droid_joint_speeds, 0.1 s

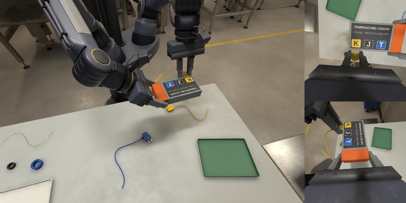R joints 21 20 -4 90 34 61 80, 519 -297 211, 38 61 -69, 84 -55 -2, 79. L joints -27 63 41 50 126 -81 24, 539 -170 219, 21 -13 -97, -58 -82 -2, 24. Torso joints 476. Camera 705 -552 575, -40 47 -79, 78 63 -2

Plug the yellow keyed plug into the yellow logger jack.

[0.00, 0.00, 0.00, 0.00, 0.00, 0.00, 0.00, 0.38, -0.01, 0.02, 0.00, -0.07, 0.00, -0.03, -0.04, 0.99, 0.000]
